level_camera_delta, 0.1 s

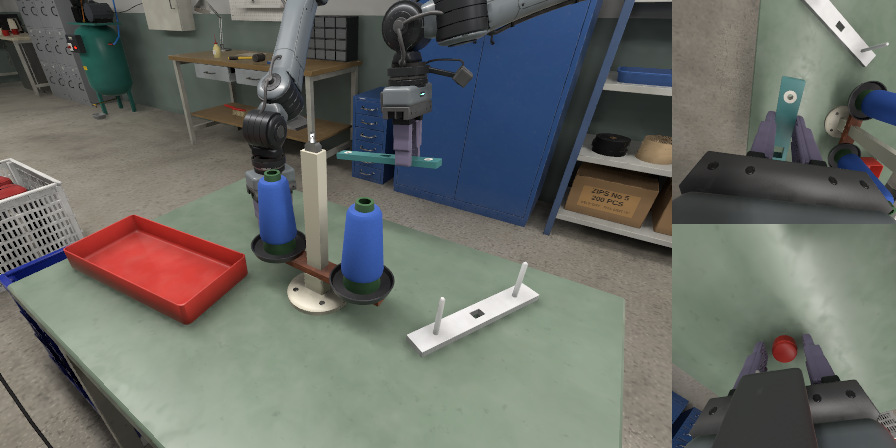R -141 417 699, 0 100 0, -82 0 -57, 52. L 129 237 620, 7 99 -12, -58 -6 -81, 25. Base. Camera 1171, 0 52 85, 100 1 0

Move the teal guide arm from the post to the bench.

R500500500500500500500 L505553506503500502475 B500500500
